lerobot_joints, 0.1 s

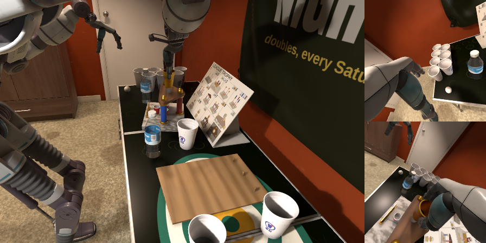R joints 131 16 -124 109 89 -21 14, 581 180 259, 0 2 -100, 18 98 2, 49, tips 22 24 153, 34 93 155, 9 94 155. L joints -15 31 62 143 48 -90 22, 314 581 284, 2 2 -100, -87 -50 -3, 119, tips 21 14 152, 30 -130 154, 6 -130 154. Torso joints 476. Base. Camera 332 -846 624, 26 81 -52, 96 -28 5
{"right_j1.pos": 131.3, "right_j2.pos": 16.1, "right_j3.pos": -123.5, "right_j4.pos": 108.9, "right_j5.pos": 89.0, "right_j6.pos": -20.8, "right_j7.pos": 13.9, "right_grip.pos": 41, "right_thumb_x.pos": 21.7, "right_thumb_y.pos": 24.1, "right_thumb_z.pos": 153.5, "right_index_x.pos": 33.8, "right_index_y.pos": 92.8, "right_index_z.pos": 155.0, "right_middle_x.pos": 8.8, "right_middle_y.pos": 93.8, "right_middle_z.pos": 155.4, "left_j1.pos": -14.8, "left_j2.pos": 31.1, "left_j3.pos": 61.7, "left_j4.pos": 143.0, "left_j5.pos": 47.6, "left_j6.pos": -90.0, "left_j7.pos": 21.6, "left_grip.pos": 100, "left_thumb_x.pos": 21.4, "left_thumb_y.pos": 13.5, "left_thumb_z.pos": 151.9, "left_index_x.pos": 29.9, "left_index_y.pos": -129.6, "left_index_z.pos": 153.6, "left_middle_x.pos": 5.8, "left_middle_y.pos": -130.1, "left_middle_z.pos": 154.5, "t1.pos": 476.5, "forward.pos": 0.0, "left.pos": 0.0, "turn_left.pos": 0.0}

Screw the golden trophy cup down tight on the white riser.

{"right_j1.pos": 131.4, "right_j2.pos": 16.1, "right_j3.pos": -123.7, "right_j4.pos": 109.6, "right_j5.pos": 83.4, "right_j6.pos": -21.1, "right_j7.pos": 21.3, "right_grip.pos": 29, "right_thumb_x.pos": 21.6, "right_thumb_y.pos": 28.5, "right_thumb_z.pos": 152.5, "right_index_x.pos": 33.3, "right_index_y.pos": 90.6, "right_index_z.pos": 154.4, "right_middle_x.pos": 8.8, "right_middle_y.pos": 88.9, "right_middle_z.pos": 153.8, "left_j1.pos": -14.8, "left_j2.pos": 31.1, "left_j3.pos": 61.6, "left_j4.pos": 143.0, "left_j5.pos": 47.5, "left_j6.pos": -90.0, "left_j7.pos": 21.6, "left_grip.pos": 100, "left_thumb_x.pos": 21.4, "left_thumb_y.pos": 13.5, "left_thumb_z.pos": 151.9, "left_index_x.pos": 29.9, "left_index_y.pos": -129.6, "left_index_z.pos": 153.6, "left_middle_x.pos": 5.8, "left_middle_y.pos": -130.1, "left_middle_z.pos": 154.5, "t1.pos": 476.7, "forward.pos": 0.0, "left.pos": 0.0, "turn_left.pos": 0.0}
